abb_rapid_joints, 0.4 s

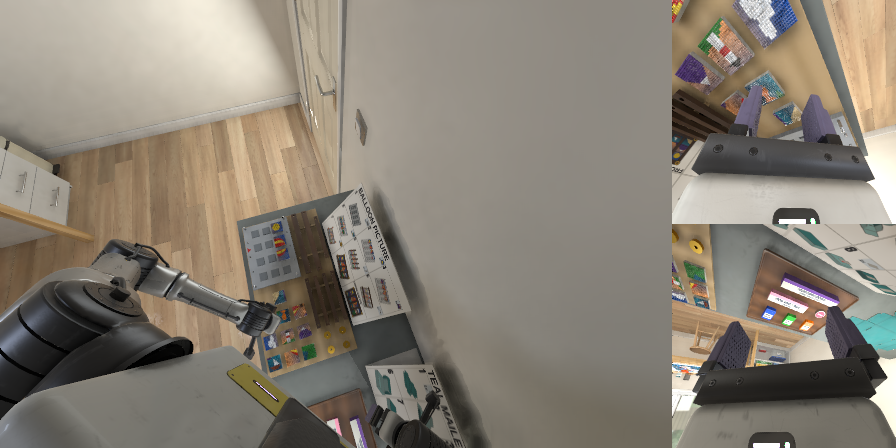R joints -48 -5 0 142 0 -106 1, 74 -210 1077, -20 7 -98, -7 -100 -6, 94. L joints -3 47 -80 108 5 -62 -93, 82 219 896, 1 0 -100, -11 99 0, 50. Torso joints 671. Base. Camera 206 31 1794, 30 20 -93, 56 -83 0
T_ROB_R: MoveAbsJ [-48.0,-4.6,-0.1,141.8,0.3,-105.7,0.6], vmax, fine, tool0;
T_ROB_R: g_MoveTo 94.0;
T_ROB_L: MoveAbsJ [-2.6,46.8,-79.9,108.3,5.0,-61.7,-93.0], vmax, fine, tool0;
T_ROB_L: g_MoveTo 50.4;
Set_torso [671.2];
Set_base [0.0,0.0,0.0];

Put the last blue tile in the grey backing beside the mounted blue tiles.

T_ROB_L: MoveAbsJ [0.8,41.8,-94.3,105.9,-2.4,-64.3,-120.1], vmax, fine, tool0;
Set_base [-0.1,-0.1,0.0];
